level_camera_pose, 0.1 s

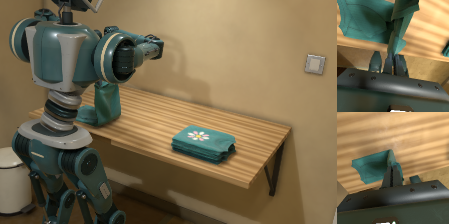R -222 526 1875, 12 99 -7, 86 -14 -49, 4. L -285 529 1752, 12 99 -6, 87 -14 -48, 6. Base. Camera 1544, 2 35 94, 100 -7 0
R445631719512599493586486451004 L429632688512599494587486452006 B500500500

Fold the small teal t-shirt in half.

R447631717512599493586486451006 L431632686513599494587486452007 B501510499
